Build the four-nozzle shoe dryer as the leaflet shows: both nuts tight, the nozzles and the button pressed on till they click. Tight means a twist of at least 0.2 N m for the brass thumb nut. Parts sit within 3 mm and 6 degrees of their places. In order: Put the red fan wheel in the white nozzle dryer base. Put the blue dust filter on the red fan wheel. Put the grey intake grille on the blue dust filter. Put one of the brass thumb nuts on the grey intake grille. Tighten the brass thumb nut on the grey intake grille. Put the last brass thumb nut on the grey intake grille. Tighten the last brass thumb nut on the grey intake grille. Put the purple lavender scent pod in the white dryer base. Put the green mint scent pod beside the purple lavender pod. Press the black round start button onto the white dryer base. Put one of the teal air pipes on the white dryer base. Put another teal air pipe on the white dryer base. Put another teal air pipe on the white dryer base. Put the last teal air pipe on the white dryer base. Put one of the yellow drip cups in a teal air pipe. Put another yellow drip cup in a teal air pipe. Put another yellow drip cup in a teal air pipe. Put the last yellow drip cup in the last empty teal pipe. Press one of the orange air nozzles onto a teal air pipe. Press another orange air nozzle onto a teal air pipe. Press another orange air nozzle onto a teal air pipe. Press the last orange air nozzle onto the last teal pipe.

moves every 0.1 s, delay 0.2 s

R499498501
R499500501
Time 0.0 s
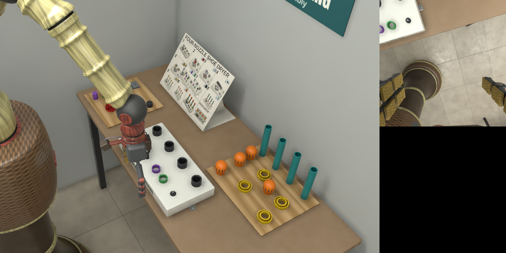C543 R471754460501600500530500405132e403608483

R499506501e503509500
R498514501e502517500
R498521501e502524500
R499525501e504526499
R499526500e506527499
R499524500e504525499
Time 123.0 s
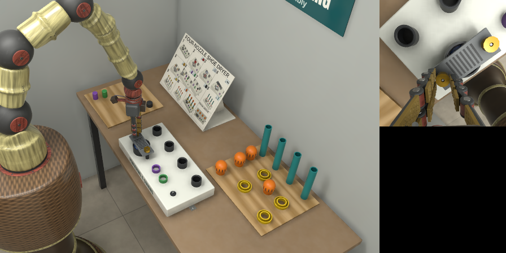C543 R457818579500600500471500404025e420656546

R499498498500537500500
R499499498500516500507
R499499499500503500506
R499499499500500500490
hold
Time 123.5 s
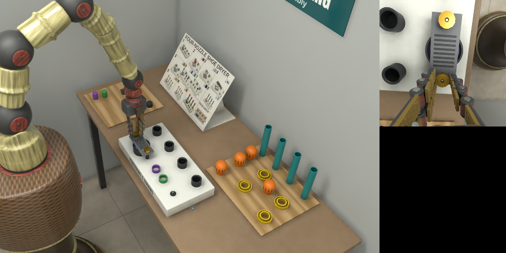C543 R457818578500600500420500440025e420656546

hold
hold
R499499499500501500500
R499499499500506500500
R499499499500513500500
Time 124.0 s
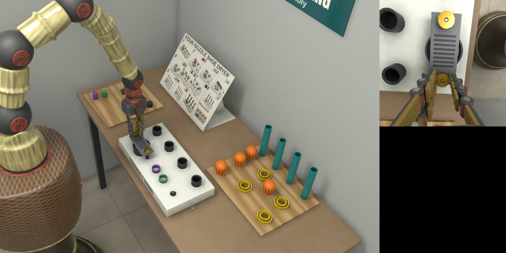C543 R457818578500600500420500440024e420656546

R499499499500518500500
R499499499500518500500
R500498499500512500500
hold
R500498498
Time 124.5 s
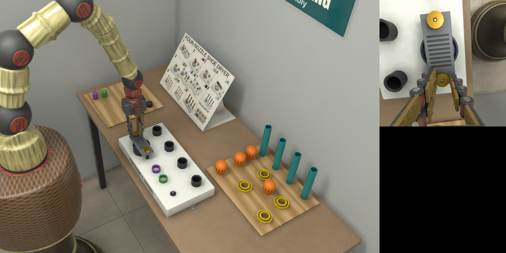C543 R457818579500600500409500458024e420656546

hold
hold
R500498498500506499500
R500498498500512499500
R500498498499516500500
R500498498499515500500
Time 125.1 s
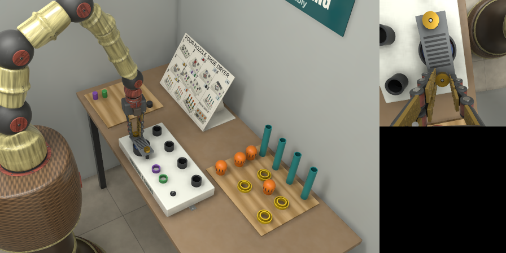C543 R457818579500600500408500462024e420656546

R500498498500510500500
hold
R500498498500502500500
hold
hold
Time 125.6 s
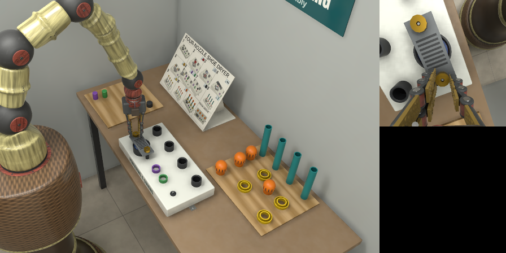C543 R457818579500600501402500480024e420656546

R499498498499507500500
R499498498499512500500
R499498497500515500500
R499498497500515500500
R499498497500511500500
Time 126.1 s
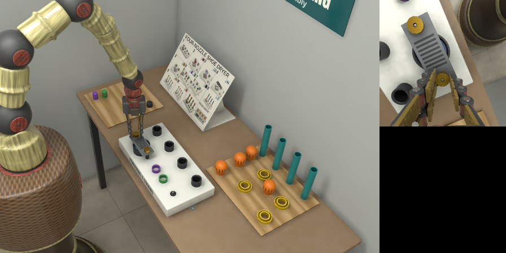C543 R457818579500600500401500489024e420656546

hold
R499498497499502500500
hold
hold
hold
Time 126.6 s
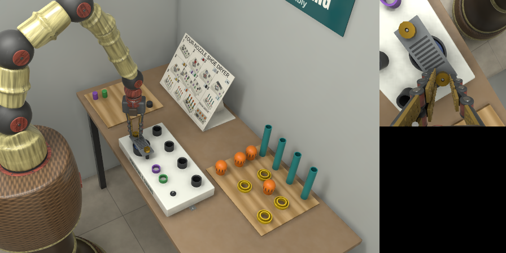C543 R457818579500600501400500501024e420656546

R499498497499506500500
R499498497499511500500
R499498497499515500500
R499498497500515500500
R499498497500510500500
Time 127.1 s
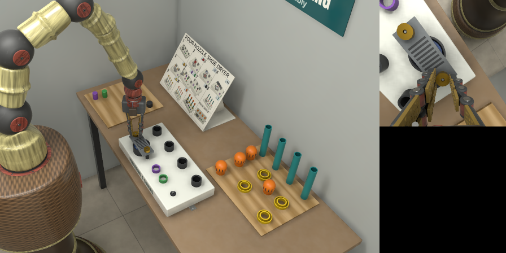C543 R457818579500600500400500507024e420656546

hold
R499498497499503500500
hold
hold
hold
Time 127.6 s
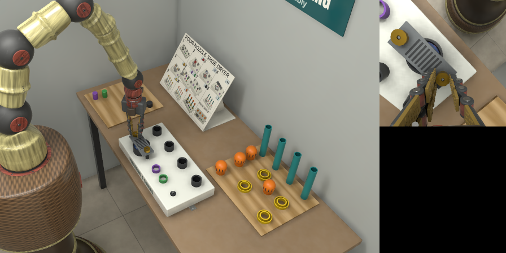C543 R457818579500600501402500519024e420656546

R499498499500500500500
hold
hold
hold
hold
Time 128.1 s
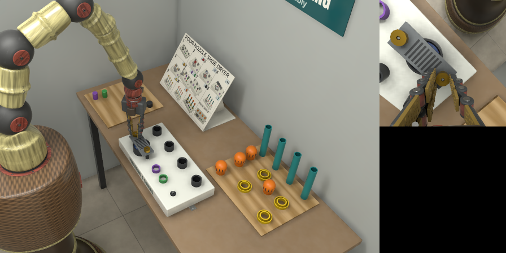C543 R457818579500600501402500519024e420656546

hold
hold
hold
R499498499500500500510
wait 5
R500497499
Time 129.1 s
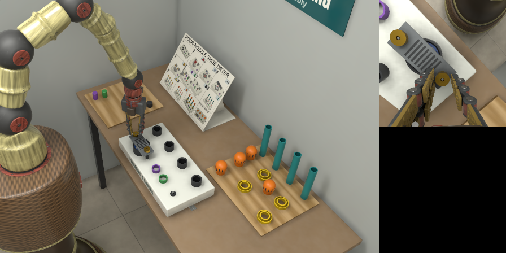C543 R457818579500600500402500519034e420656546

R500492498500501500500
R499485498
R496481501500498500500
R492481508500494500500
R486486520500489500500
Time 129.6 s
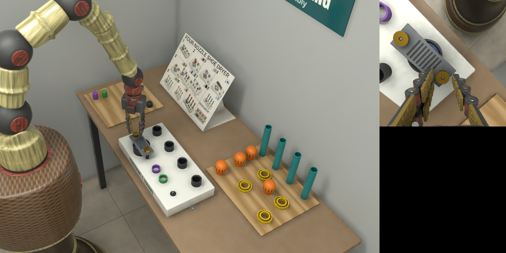C543 R457815579500600500402500520034e419655545

R481492530500485500500
R477498534500482500500
R478500534500481500500
R478501532500481500500
R479501531501481501500
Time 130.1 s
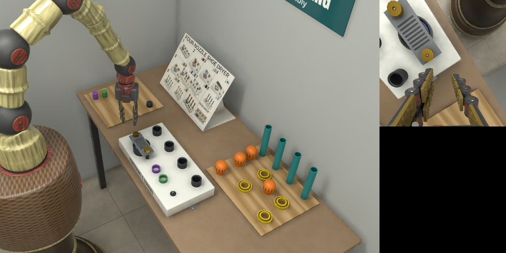C543 R449811591501600500400500497034e412652549

R480502530501481501500
R480503530501480501500
R480503529501480500500
R480503529501481500500
R481503528501481500500
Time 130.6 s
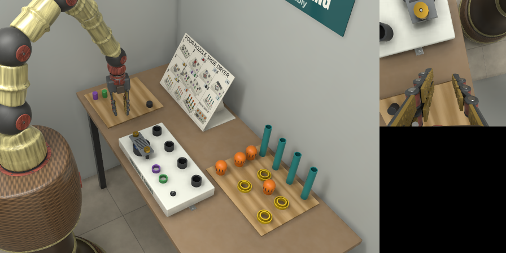C543 R438812607500600500407500463034e407655558

R482503528501481501500
R481504528500481501500
R482503528500481500500
R481504528501480500500
R481504528501480500500
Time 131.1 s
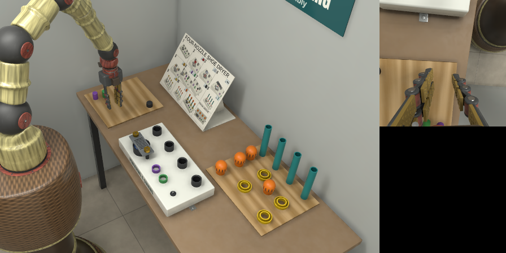C543 R428815622500600499424499435034e402659567

R481504528501481501500
R481504528501481501500
R481505529501481500500
R480505529501481500500
R480506530501481500500
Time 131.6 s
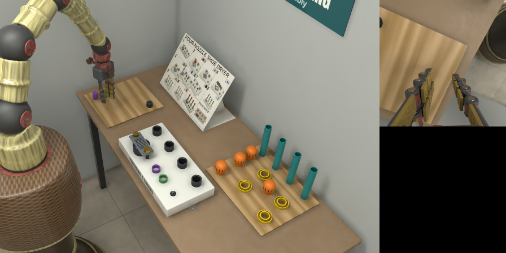C543 R417818638500600500454500411034e395666577

R480506530500481500500
R479507531500481500500
R478507533501481501500
R478509533501481501500
R480510531501483500500
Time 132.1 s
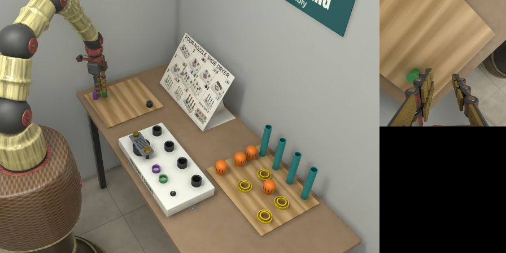C543 R407822652500600499482499402034e390672584

R484509523501487500500
R490507513501492500500
R496502505501496500500
hold
hold
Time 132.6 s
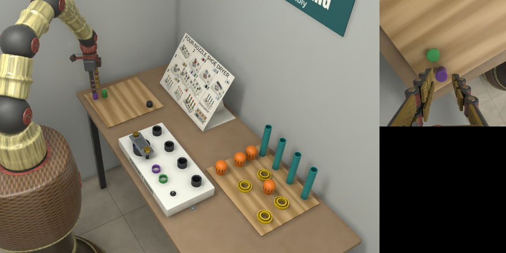C543 R399827664500600499506499400034e385682592

R499498499
hold
hold
R499501499
R499506500
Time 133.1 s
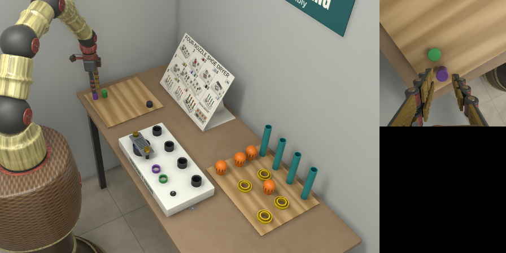C543 R399827664500600500506500400034e385682592

R498513500
R499517499
R499515498
R500509499501500500487
R499503499
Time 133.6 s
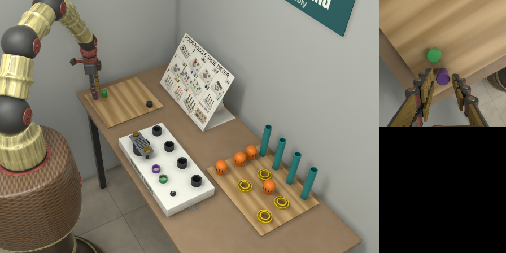C543 R398834665500600500506500400034e385687595

R499500499500500500500
hold
hold
hold
hold
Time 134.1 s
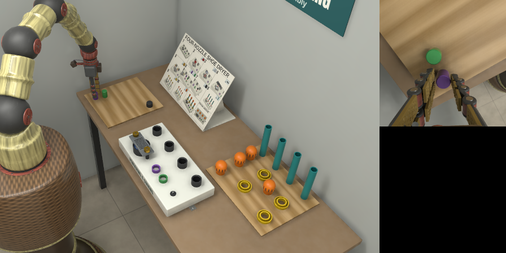C543 R398835665500600500506500400025e385688595

hold
R500498498500500500496
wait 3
R499492499
R499485499
R500477499
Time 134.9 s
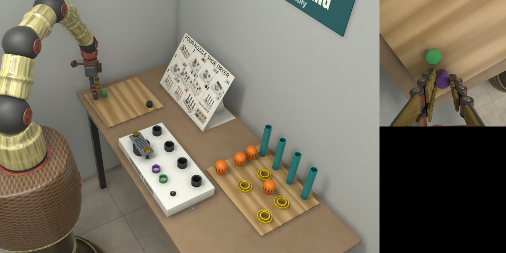C543 R398835665500600500506500400024e386688595

R501474495
R507476486
R514480474
R522482462
R526481456
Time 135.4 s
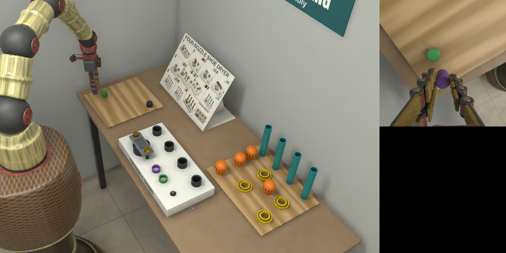C543 R399826663500600500506500400024e386680591

R527480452
R527481452
R528482451
R528483451
R528483451
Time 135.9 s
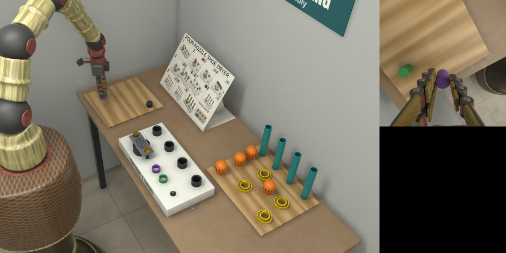C543 R415817640500600501506501400024e395664576

R528483452
R528485451
R528486450
R529486450
R529486451
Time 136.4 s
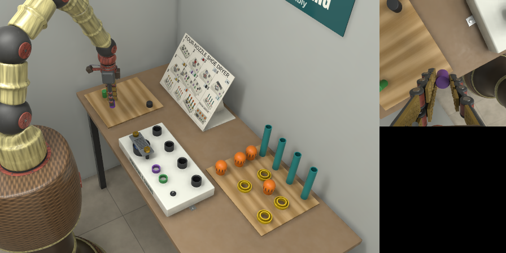C543 R429810619500600501506501400024e401656563

R529487451499501500500
R529488450
R529490450
R529491450
R529492450
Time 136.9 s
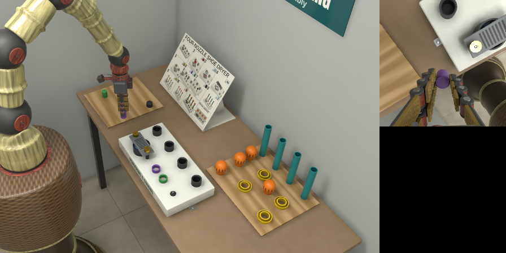C543 R444804595500600501505501400024e407648548

R530493450
R530496450
R530498450
R530501450
R530505450500500499500
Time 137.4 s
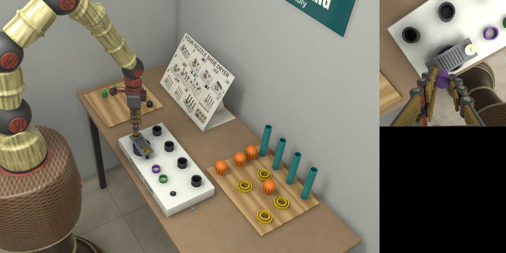C543 R462801568499600500505500400024e415645532

R529512451
R528519454
R522527463
R516533473
R508530484
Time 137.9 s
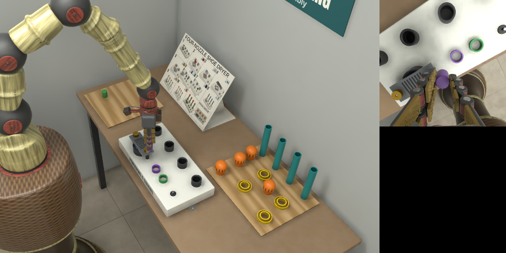C543 R477807545500600501505501400024e427650523

R504521493
R501509498
hold
hold
hold
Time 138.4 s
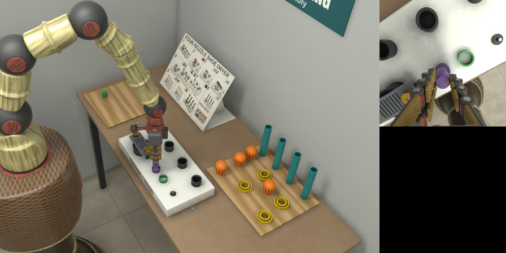C543 R481818539500600500505500400024e434657523

hold
hold
hold
R500499500
hold
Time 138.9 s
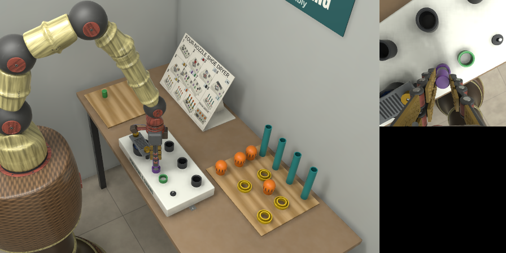C543 R481818539500600500505500400024e434657523

hold
R499499499
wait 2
R499500498
R499502498
R499504498
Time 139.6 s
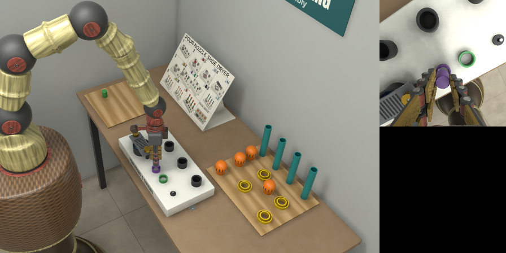C543 R481819540500600500505500400024e434657523

R500504498
R499504498
R499503499
R499503499
R500503499
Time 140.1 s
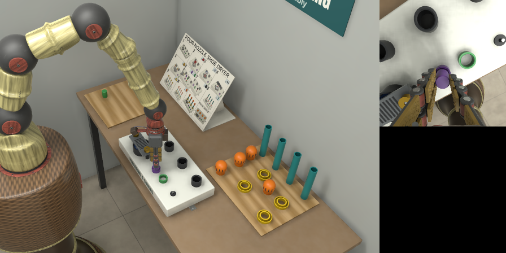C543 R481821539500600500505500400024e435659523

R499504499
R499504499
R499503499
R500503499
R500503499
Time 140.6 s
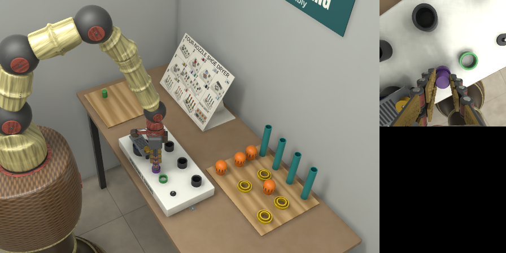C543 R481824539500600500505500400024e437661524

hold
R499500499
hold
hold
R499499499500500500510
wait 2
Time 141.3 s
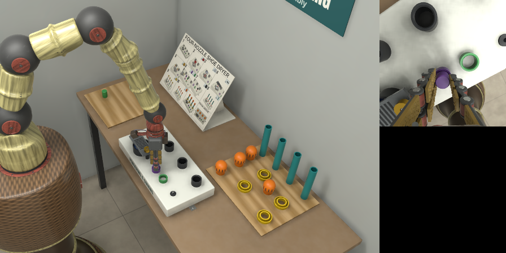C543 R481825539501600500505500400024e438662524

hold
hold
hold
hold
hold
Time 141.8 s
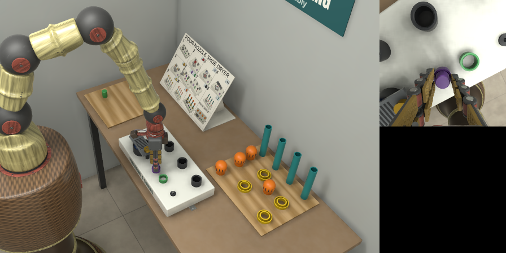C543 R481825539500600500505500400035e438662524

R500495499
R500488499
R500479499
R499470499
R496469504
R491476513
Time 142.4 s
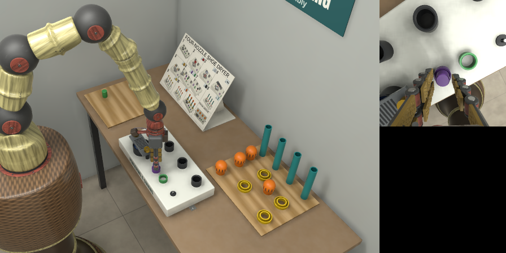C543 R481822539501600500505500400035e436659524

R485486527500500501500
R480492540
R476495548
R473497551
R472498552
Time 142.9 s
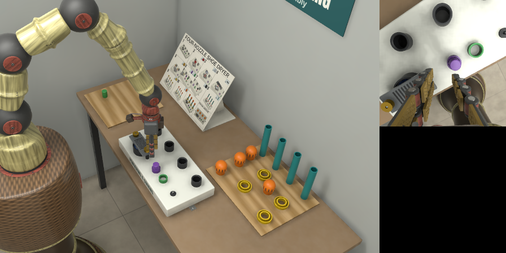C543 R474812552500600500505500400035e426652530

R472499551
R473499551
R474500552
R473501552
R472502552
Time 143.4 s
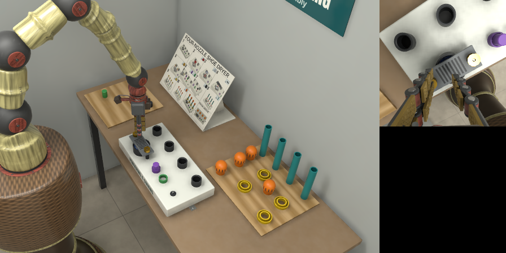C543 R460811578501600499505499400035e417653544

R473502552501500500500
R473503551
R474503552
R473504552
R473504552
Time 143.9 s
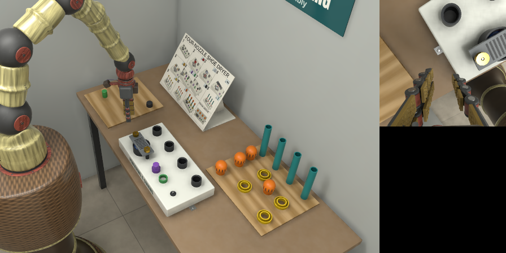C543 R445813604501600499505499400035e410657559

R473505551
R474505552
R473506551
R473506552
R473507551
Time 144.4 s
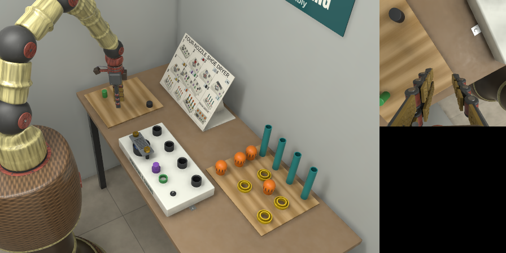C543 R431816630500600499505499400035e402665573

R474508551
R474509551
R475511549
R477514545501500500500
R482515535
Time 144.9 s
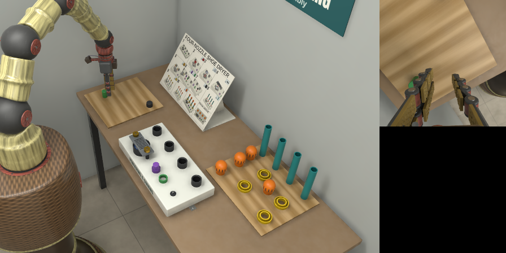C543 R418820653500600499505499400035e396674585

R488513521
R494508509
R498503501
R500499499
hold
